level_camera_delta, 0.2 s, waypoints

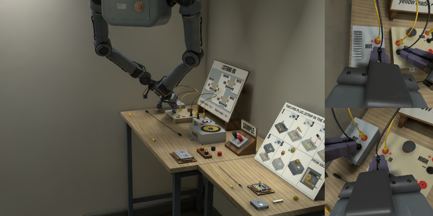R 74 693 2475, 36 69 62, 86 1 -51, 10. L 40 677 2562, 71 70 11, 16 -1 -99, 11. Base. Camera 1580, 0 27 96, 100 0 0

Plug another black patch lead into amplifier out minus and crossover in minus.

R500507498498500500490 L497508498500500500489 B500500500
